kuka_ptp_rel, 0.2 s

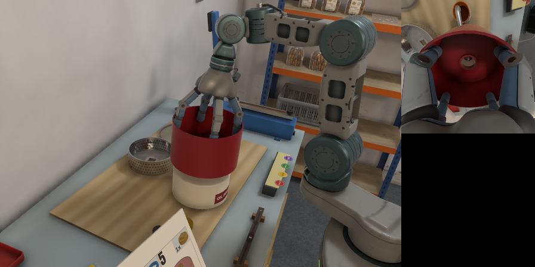R joints 28 -10 1 103 -42 72 -98, 532 -72 229, 6 19 -98, -51 85 13, 147, tips 0 -85 158, 84 0 159, 0 81 159, -81 0 159. Torso joints 555. Base. Camera 272 756 695, 28 -83 -49, -93 -36 9

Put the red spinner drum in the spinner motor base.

PTP_REL {A1 -0.04, A2 0.00, A3 0.02, A4 -0.07, A5 -0.07, A6 0.04, A7 0.11}
GRIP(160.4)
SET_thumb({thumb_x 0.0, thumb_y -1.9, thumb_z -1.1})
SET_index({index_x 1.1, index_y 0.0, index_z -1.0})
SET_middle({middle_x 0.0, middle_y 3.0, middle_z -2.6})
SET_ring({ring_x -3.0, ring_y 0.0, ring_z -2.5})
